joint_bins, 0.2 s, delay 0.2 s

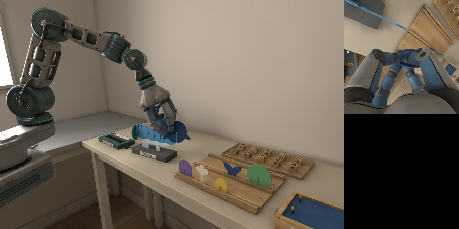R joints -12 79 18 104 6 36 53, 377 -412 152, 6 -37 -93, -58 -77 27, 2, tips 0 -10 156, 11 0 157, 0 11 157, -11 0 156. Torso joints 576. Base. Camera -316 -695 383, 91 35 -24, 34 -94 -6

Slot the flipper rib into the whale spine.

124 137 113 140 113 131 104 0 128 128 128 128 128 128 128 128 128 128 128 128 128 128 128 128
